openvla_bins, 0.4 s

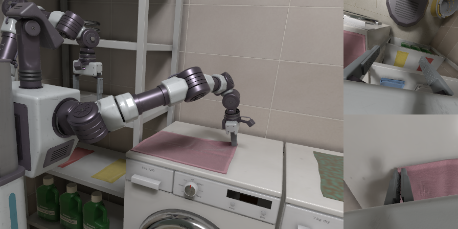R 281 141 1180, 15 90 40, -34 43 -84, 5. L -342 -75 1077, -8 96 26, -92 -17 36, 104. Camera 445, 8 -96 -26

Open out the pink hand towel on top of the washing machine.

130 127 127 129 132 129 66 128 128 128 128 128 128 255
